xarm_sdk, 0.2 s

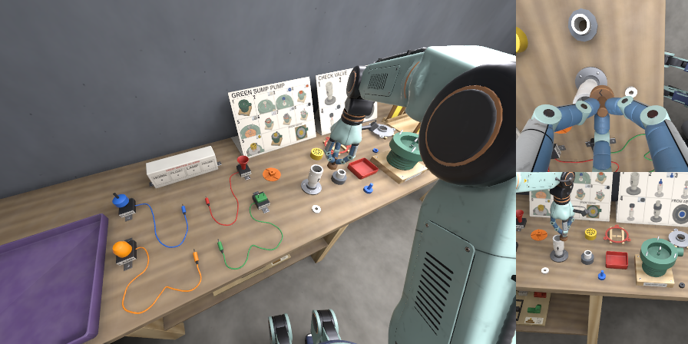R 498 -105 181, 0 0 -100, -93 37 0, 6, tips 0 -12 145, 10 6 146, -7 4 146. Camera 57 203 618, 68 -7 -73, -10 -100 0
arm.set_servo_cartesian([498.3, -104.5, 181.3, -179.9, 0.3, -112.0])
arm.set_gripper_position(33)
arm.move_thumb(0.0, -11.6, 145.5)
arm.move_index(10.5, 6.4, 145.9)
arm.move_middle(-7.4, 4.2, 145.7)

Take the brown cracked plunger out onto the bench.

arm.set_servo_cartesian([471.0, -148.5, 168.8, -179.9, 0.0, -119.4])
arm.set_gripper_position(22)
arm.move_thumb(0.0, 4.2, 136.2)
arm.move_index(-10.4, -6.6, 130.6)
arm.move_middle(13.6, -7.8, 130.2)
